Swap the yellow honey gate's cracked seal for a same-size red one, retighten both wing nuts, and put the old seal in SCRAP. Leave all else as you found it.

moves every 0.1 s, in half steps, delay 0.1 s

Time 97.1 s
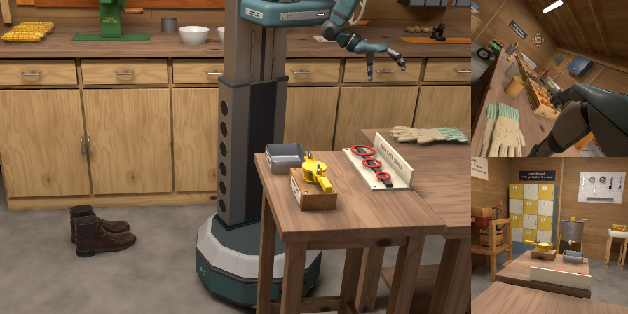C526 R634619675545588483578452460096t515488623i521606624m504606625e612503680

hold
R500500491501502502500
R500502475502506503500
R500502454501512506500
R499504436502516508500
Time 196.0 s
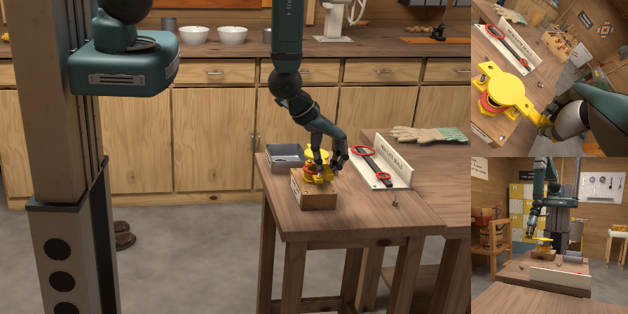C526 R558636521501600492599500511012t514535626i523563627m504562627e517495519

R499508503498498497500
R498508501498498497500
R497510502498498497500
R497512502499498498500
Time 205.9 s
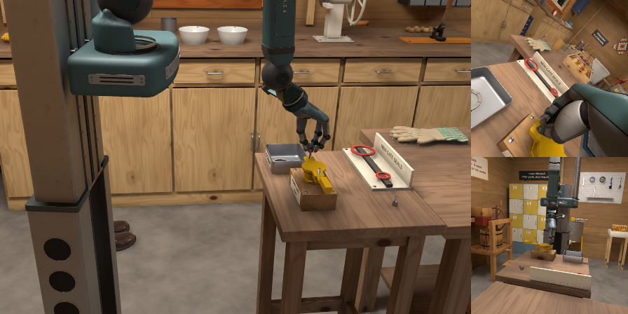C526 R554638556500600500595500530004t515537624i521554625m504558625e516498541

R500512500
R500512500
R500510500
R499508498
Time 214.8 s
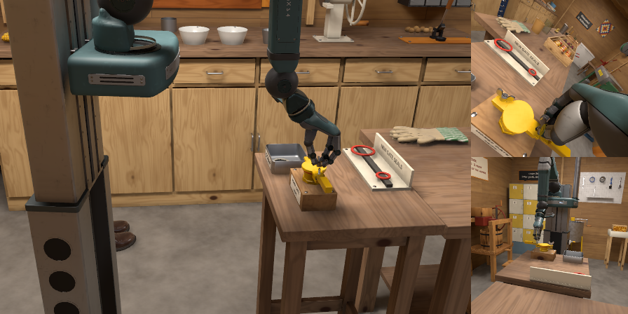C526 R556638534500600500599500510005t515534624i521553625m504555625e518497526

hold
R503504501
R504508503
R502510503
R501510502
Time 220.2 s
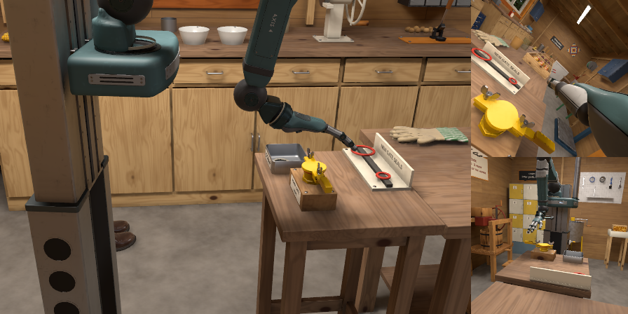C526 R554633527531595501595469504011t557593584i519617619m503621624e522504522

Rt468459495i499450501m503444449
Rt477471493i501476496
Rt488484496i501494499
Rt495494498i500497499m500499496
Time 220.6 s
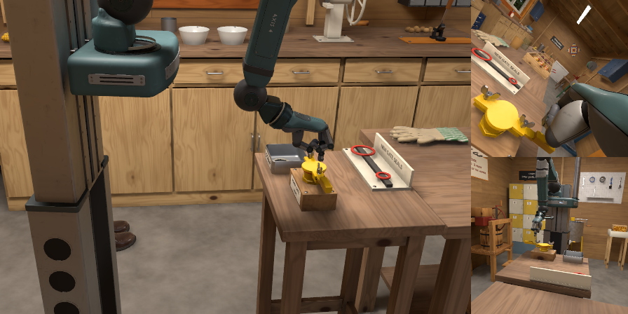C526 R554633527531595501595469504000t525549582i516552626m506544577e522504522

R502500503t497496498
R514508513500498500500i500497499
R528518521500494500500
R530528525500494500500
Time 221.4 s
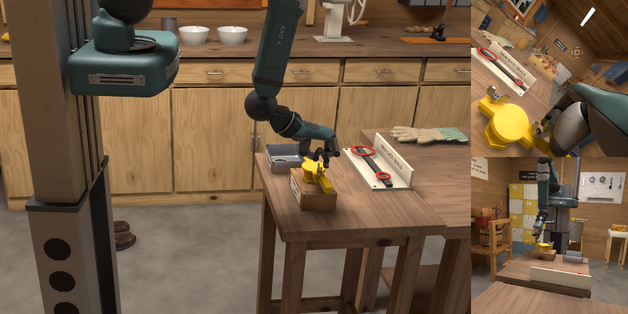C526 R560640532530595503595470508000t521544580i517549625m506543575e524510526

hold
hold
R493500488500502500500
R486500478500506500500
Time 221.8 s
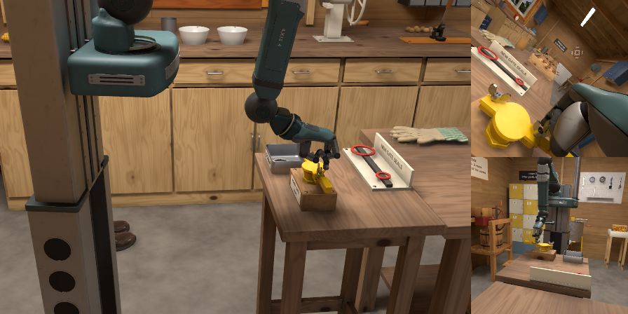C526 R560641532531595502595469508000t521544580i517548625m506543575e525512526

R475500475500506500500
R467500482500504500500
R463502507500498500500
R469502531500492500500i501496499
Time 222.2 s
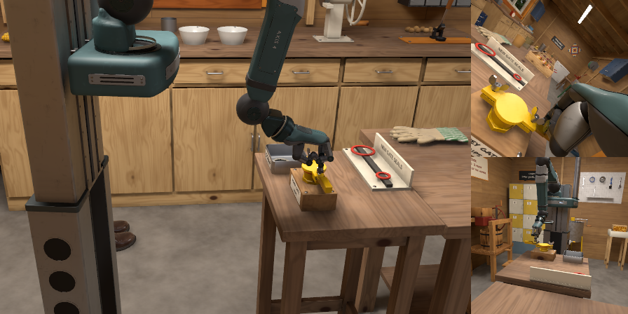C526 R554641528531595502595469505000t521544580i517551625m506543575e525512523

R497500548500488500500
R526500550500488500500i501496499
R544500526500494500500
R546500492500502500500
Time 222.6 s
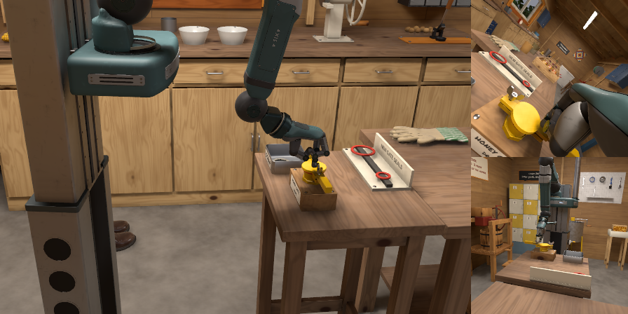C526 R555641537530595504594469512000t521544580i518544623m506543575e525513529

R524500461500510500500i499503501
R495500446500514500500
R466500460i499504501
R450500484
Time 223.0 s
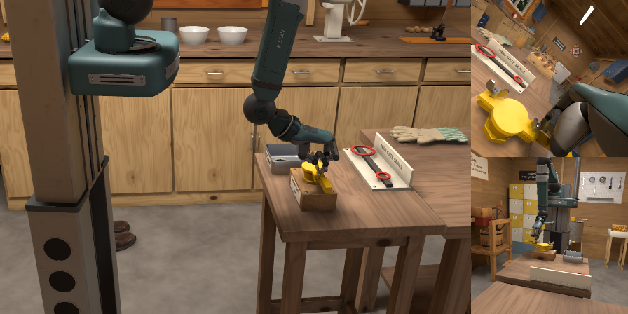C526 R558641529531595502595469506000t521544580i517549625m506543575e525512524

R459500521500494500500i500499500
R482500546500488500500i500499500
R517502550500488500500i500497499
R540502539500492500500
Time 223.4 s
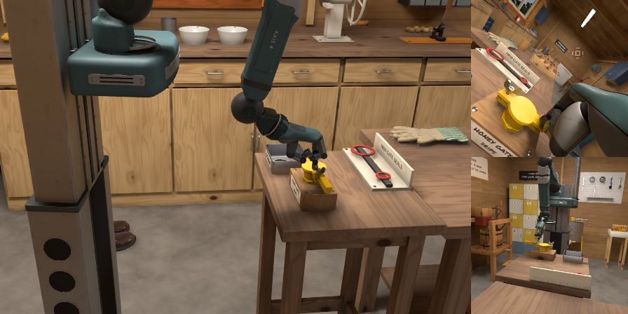C526 R552641534530595503595470510000t521544580i517550625m506543574e525513526

R546500504500500500500i500498499
R534498470500508500500i500501501
R504498450500512500500i499502501
R474500450500512500500i499503501
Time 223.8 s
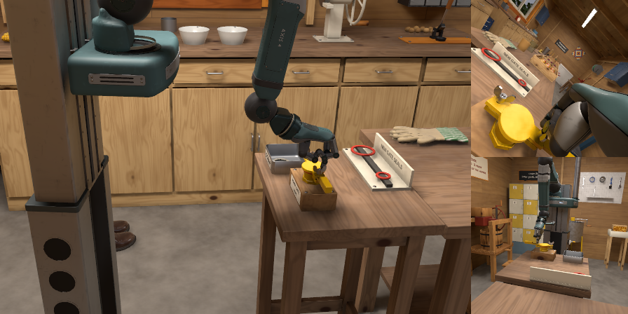C526 R560642533530595503595470509000t521544580i518545623m506543574e525512527

R454500475500506500500
R452502509500496500500
R474502540500490500500i499500500
R503502555500486500500i500501500
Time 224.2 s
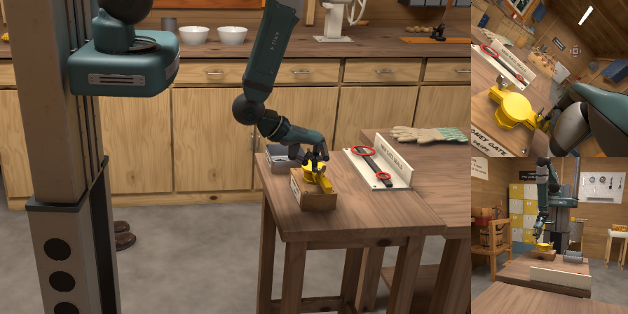C526 R552642530530595502595469507000t521544580i517546624m506543574e526513524

R534500540
R547500515
R538500479500506500500i499502501
R517500452500512500500
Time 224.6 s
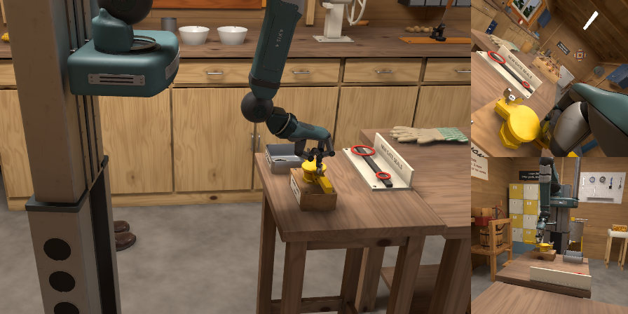C526 R559642537530595504594469512000t521543580i518544623m506543574e525513529

R483500450500512500500i499504501
R458500462500508500500i499505502
R451500495500500500500
R462502530500492500500
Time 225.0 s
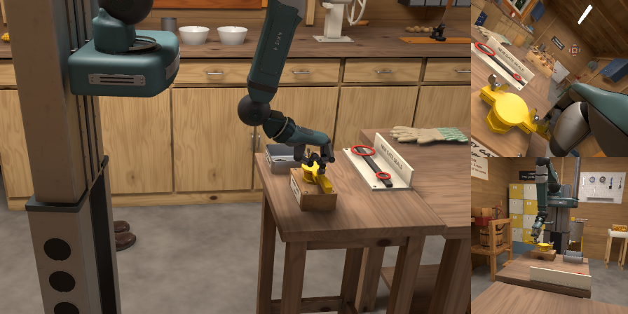C526 R555642528531595502595469505000t521544580i516553626m506543574e525513523

R494502551500486500500i500495499
R525502553500488500500
R542500527
R544500493500504500500i500501500
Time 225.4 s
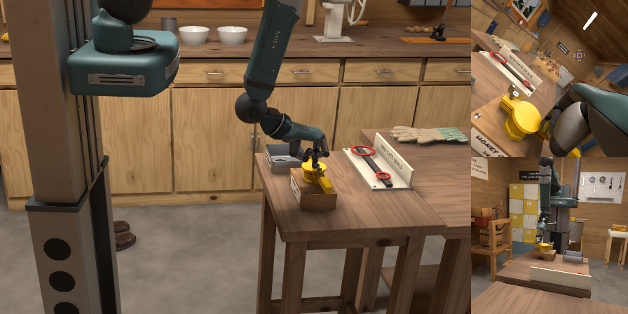C526 R555642537531595504594469512000t521544580i518545624m506543574e525514529

R525500467500508500500
R502500458500510500500i499502501
R483498466500508500500i499503501
R475500475500506500500i499503501
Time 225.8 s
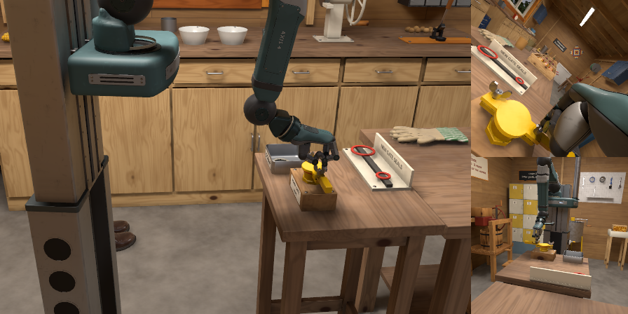C526 R559642531531595502595469507000t521544580i517547624m506543574e525513525

R476500486i500501500
R481500490
R486502496i500496499
Ri500497499
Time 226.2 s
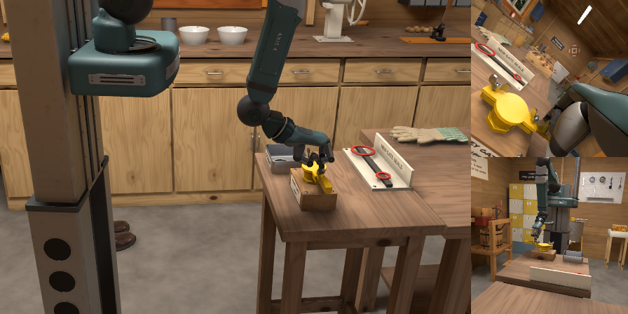C526 R556642528531595502595469505000t521544580i517552626m506543574e526513523

Ri500496499
Ri501494498
R493500499i501493498
R488500502i501494498
R482500505
R482502508500498500500i501492497
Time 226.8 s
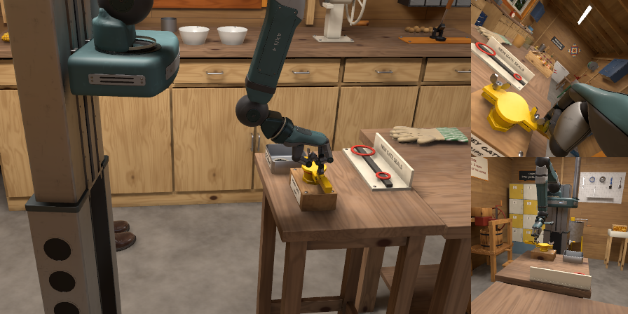C526 R555642528531595502595469505000t521544580i516552626m506543574e526514523

R481502511498496501500
R483502514499496503500i502490497
R485502515i502489496
Ri502488496
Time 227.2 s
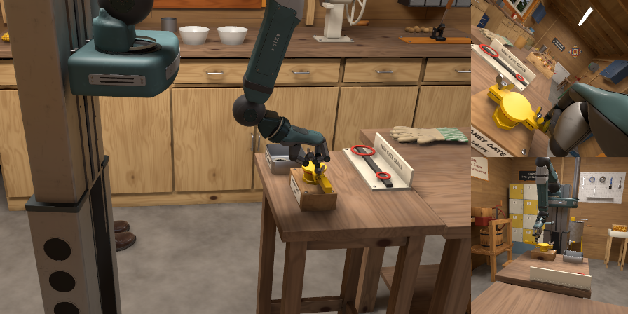C526 R553642529531595502595469506000t521544580i516553626m506543574e526514524

Ri502489496
R491502509498498501500i502486495
Ri503485495
Ri503485494
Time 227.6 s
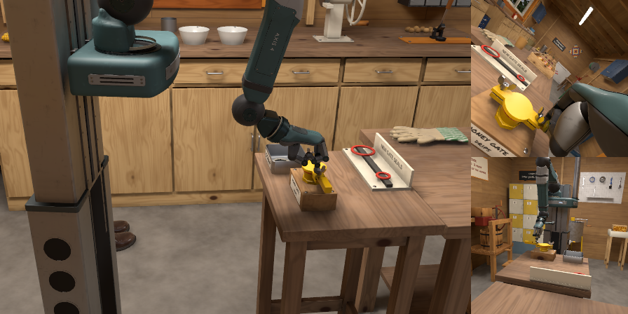C526 R553642530531595502595469507000t521544580i516553626m506543574e526514525

Ri502486495
Ri502485495
R492500507i502487495
R501502497500502500500i503484494
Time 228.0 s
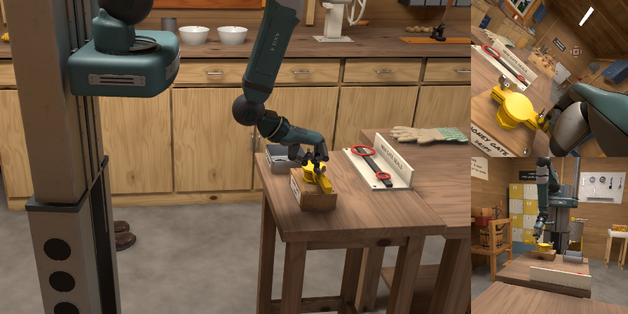C526 R553642530531595502595469507000t521544580i516552626m506543574e526514525

R508500489500504500500
R504492491i502488495
R500482496
R499476498i500494497
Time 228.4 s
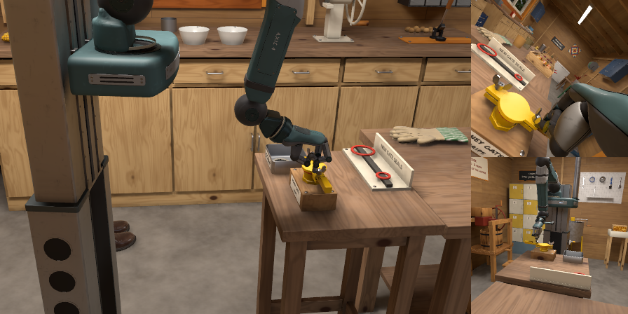C526 R554641529531595502595469505000t521543581i519541622m506543574e525513523

R501474502i500492496
R503480521500494500500i497503501
R504488544500488500500i498502501
R508492567500484500500i499503501
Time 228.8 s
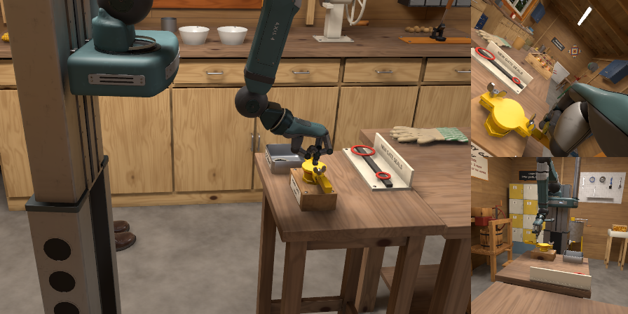C526 R554636530531595502595469507000t521542581i519541622m506543574e523508524

R510492584500480500500i500502501
R508492592500478500500i499504502
R507496590500478500500i499504501
R505514566500484500500
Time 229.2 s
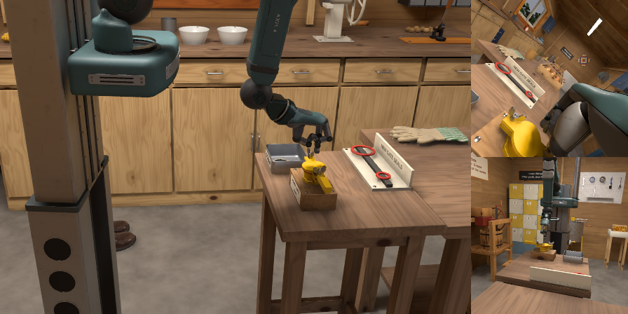C526 R556635546530595506593469520000t521544580i518546624m506543574e521505535

R504530539
R501532518501496502500i500502501
R499524507i500502501
R499512503
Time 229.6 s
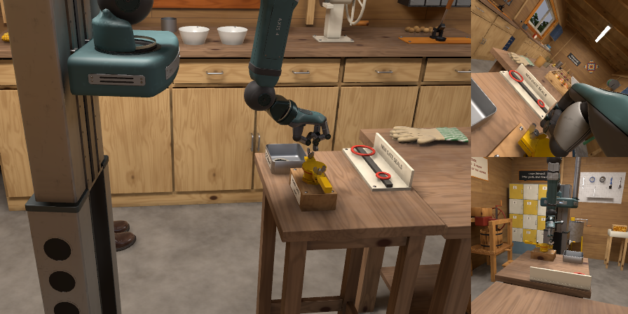C526 R557640556529595508591470527000t521544580i518545624m506543574e521510541

R500504500
hold
hold
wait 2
R496500489502504499500
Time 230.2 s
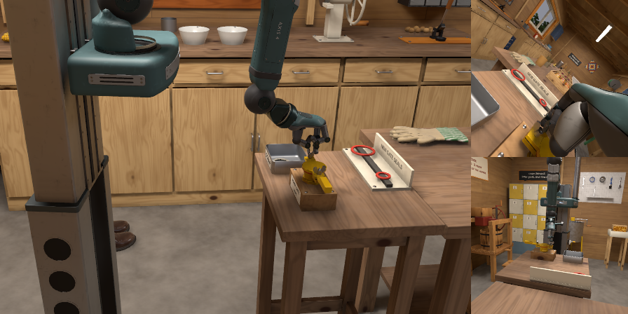C526 R557641556529595508591470527000t521544580i518547624m506543574e522511542

R491500475502506499500
R481500470500506500500
R472500474
R464500497500498500500i500498499
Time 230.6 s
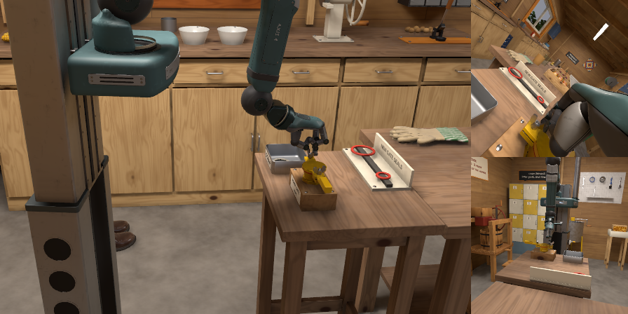C526 R555641552530595508592469524000t521544580i517550625m506543574e522512540

R463500523500492500500i500497499
R484500546500488500500i500497499
R514500554500488500500
R537500534500494500500
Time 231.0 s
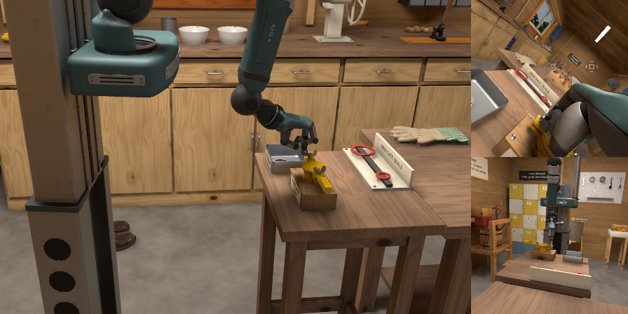C526 R549641556529595509591469528000t521544580i517546624m506543574e522513543

R548500503500502500500
R533500468500510500500i499502501
R506500446500512500500
R474500450500510500500i499503501
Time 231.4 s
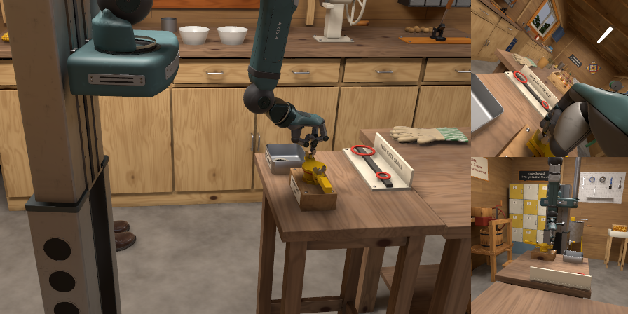C526 R557641557529595509591469528000t521544580i518545624m506543574e522512542

R455500473i499502500
R455502509500494500500i500499500
R471502542500488500500i500499500
R504500553500488500500i500496499
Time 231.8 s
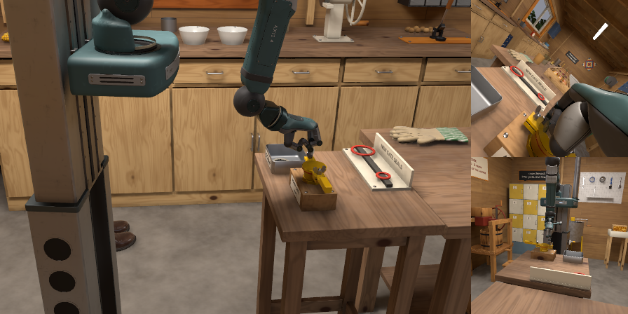C526 R551641552530595508592469525000t521544580i516552626m506543574e523513540

R532500549500492500500i501495498
R546500516500500500500
R540500478500508500500i500501500
R514500451500512500500
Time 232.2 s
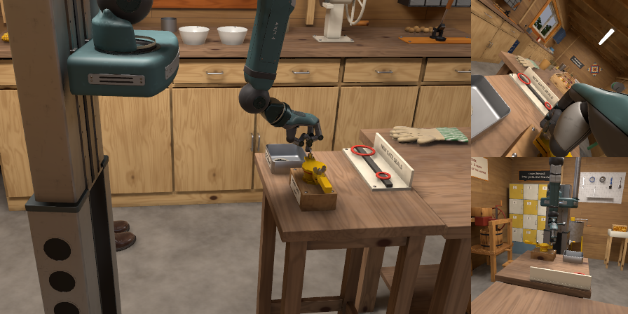C526 R555642560529595510590469530000t521544580i518544623m506543574e521512544

R485500444500512500500i499502501
R462500464500506500500i499502501
R451500495500498500500i500498500
R467500532500490500500i501495498
